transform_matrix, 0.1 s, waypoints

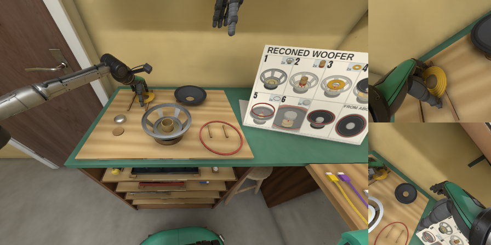R 565 -159 326, 0 0 -100, 100 0 0, 96, tips 15 -12 123, 21 106 124, 4 106 125, -13 107 122, -28 104 102. L 707 122 22, -1 -11 -99, -100 10 0, 72, tips 15 12 123, 15 -106 123, 6 -44 74, -10 -40 66, -21 -39 59. Camera 170 -10 378, 69 -9 -72, -11 -99 2
right matrix: 0.000 1.000 -0.001 0.565 1.000 0.000 0.000 -0.159 0.000 -0.001 -1.000 0.326; gripper: 0.096; thumb: 0.015 -0.012 0.123; index: 0.021 0.106 0.124; middle: 0.004 0.106 0.125; ring: -0.013 0.107 0.122; little: -0.028 0.104 0.102
left matrix: -0.098 -0.995 -0.012 0.707 -0.989 0.099 -0.111 0.122 0.112 0.001 -0.994 0.022; gripper: 0.072; thumb: 0.015 0.012 0.123; index: 0.015 -0.106 0.123; middle: 0.006 -0.044 0.074; ring: -0.010 -0.040 0.066; little: -0.021 -0.039 0.059

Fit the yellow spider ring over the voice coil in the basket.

right matrix: 0.000 1.000 -0.001 0.566 1.000 0.000 0.000 -0.159 0.000 -0.001 -1.000 0.326
left matrix: -0.108 -0.994 -0.002 0.707 -0.988 0.108 -0.112 0.122 0.111 -0.010 -0.994 0.021; gripper: 0.068; index: 0.015 -0.097 0.126; middle: 0.006 -0.043 0.075; ring: -0.010 -0.041 0.065
